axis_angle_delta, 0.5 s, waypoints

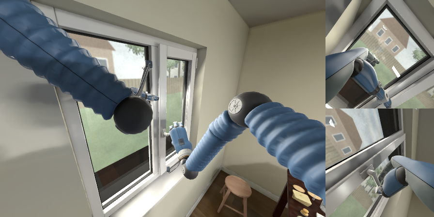R 872 15 1424, 97 8 -24, 20 28 94, 11, tips 29 53 199, 37 89 198, 7 90 197, -22 91 194. L 629 203 1737, 97 -14 -18, -15 -99 -4, 154, tips 26 17 196, 37 -167 199, 7 -168 200, -22 -169 194. Camera 121 16 1840, 95 11 -30, 12 -99 0

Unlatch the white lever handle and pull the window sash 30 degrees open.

right position: -3.7 -9.6 0.3; rotation: 0.04 0.02 1.00 18.2; gripper: 0.0; thumb: 0.0 3.0 -1.0; index: 0.0 -0.6 -0.2; middle: 0.0 0.0 0.0; ring: 0.0 0.0 0.0
left position: -0.2 -0.3 0.0; rotation: 0.80 -0.55 -0.23 0.1
